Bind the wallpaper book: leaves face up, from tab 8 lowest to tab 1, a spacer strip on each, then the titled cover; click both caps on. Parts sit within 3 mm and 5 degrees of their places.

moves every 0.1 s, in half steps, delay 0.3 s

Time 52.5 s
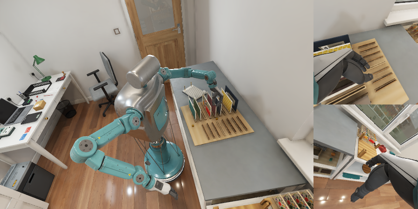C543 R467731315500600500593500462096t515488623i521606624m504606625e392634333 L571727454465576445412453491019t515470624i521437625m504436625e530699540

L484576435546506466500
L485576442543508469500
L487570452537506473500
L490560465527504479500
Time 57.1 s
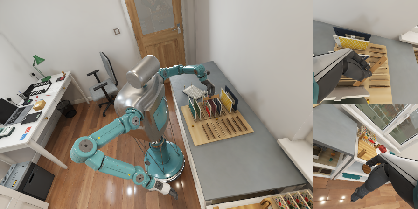C543 R467731315500600500593500462096t515488623i521606624m504606625e392634332 L564713477488552416429436470000t516460624i522445625m505446625e507695564

L468518608483480512500
L459520622483478514500
L455520627483478514500
L452518628484478517500
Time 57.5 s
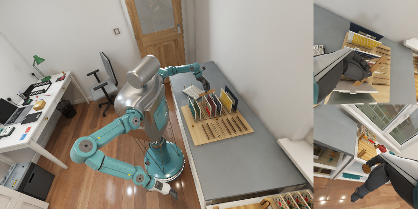C543 R467731315500600500593500462096t515488623i521606624m504606625e392634332 L559715495496540409438427471000t516460624i522445625m505446625e486704567

L450516627485478517500
L448516626487476518500
L447518625487476518500
L448524623486474520500
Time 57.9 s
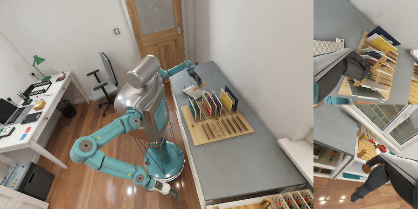C543 R467731315500600500593500462096t515488623i521606624m504606625e392634333 L550718522508529405451418471000t516460624i522445625m505446625e465711563

L448530622485472522500
L453540617484470526500
L457554608483468527500
L465564594483468527500
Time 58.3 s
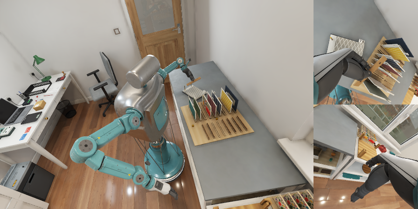C543 R467731315500600500593500462096t515488623i521606624m504606625e392634333 L539721548523521405468409472000t516460624i522445625m505446625e454710562

L473570578486468526500
L481570560487472523500
L488566545489476519500
L493558534491480514500
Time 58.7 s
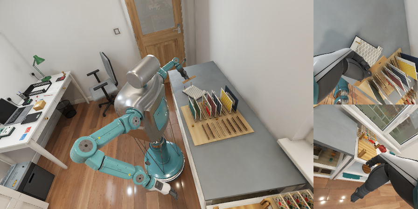C543 R467731315500600500593500462096t515488623i521606624m504606625e392634332 L533733568541516410491403479000t516460624i522445625m505446625e452708562

L495550524495486511500
L498540514497490507500
L499526506497494505500
L499516502
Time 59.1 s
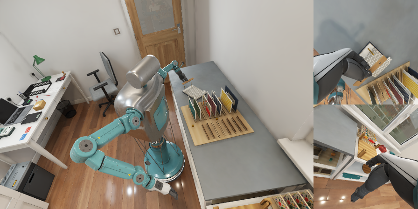C543 R467731315500600500593500462096t515488623i521606624m504606625e392634332 L531745577552515416504401485000t516460624i522445625m505446625e454709562

hold
hold
hold
hold
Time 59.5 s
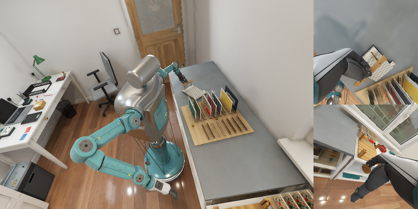C543 R467731315500600500593500462096t515488623i521606624m504606625e392634332 L531749578554515417507401487000t516460624i522445625m505446625e455710562

hold
L500502500501500498500
L500504500502502496500
L500504500504504495500
L501504498504504495500
L501506498503502495500
L500508500
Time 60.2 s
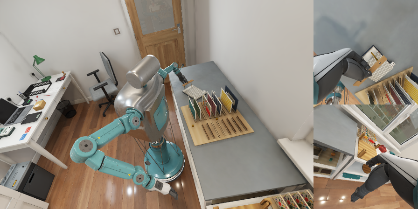C543 R467731315500600500593500462096t515488623i521606624m504606625e392634332 L531749578554515417505401486000t516460624i522445625m505446625e455710562

L499510502
L500512500
L500510500
L500510500
